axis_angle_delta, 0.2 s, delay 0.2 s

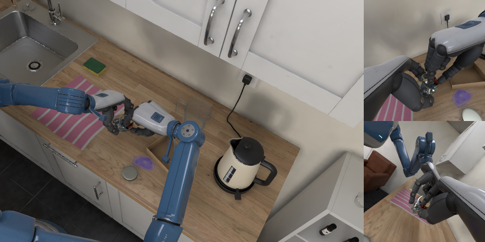R 647 -275 172, -2 55 -83, -1 83 55, 2, tips 22 50 176, 22 84 179, 9 62 96, -14 57 85, -30 57 77. L 651 -228 152, 6 -29 -95, -100 -6 -5, 64, tips 22 -23 176, 33 -107 178, 9 -109 178, -14 -61 79, -31 -60 72. Camera 118 -697 1232, 52 22 -83, 53 -84 12

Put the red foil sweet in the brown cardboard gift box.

right position: 0.0 -0.8 0.7; rotation: -0.95 -0.27 -0.15 1.3; gripper: 0.0; thumb: 0.0 0.3 -0.1; index: 0.1 -0.7 -0.2; middle: 0.0 0.1 -0.2; ring: -0.1 0.2 -0.1; little: 0.0 0.0 -0.1
left position: 0.0 0.1 0.0; gripper: 4.9; thumb: 0.1 -3.9 -0.9; index: -0.1 2.0 -0.4; middle: 0.0 2.0 -0.5; ring: 0.0 0.1 0.0; little: 0.1 0.0 0.0
